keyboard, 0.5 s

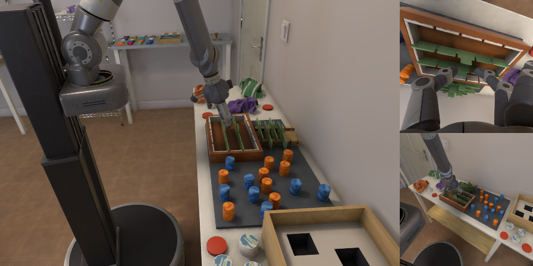R 82 517 931, 27 96 7, -23 -1 97, 37, tips 0 -32 175, 30 123 158, 0 29 178, -30 123 158. Camera 1453, -2 53 85, 100 4 0

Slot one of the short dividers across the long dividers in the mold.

> d64 r13 w11 k1 e7 j7 index 0 0 -1 ring 0 0 -1
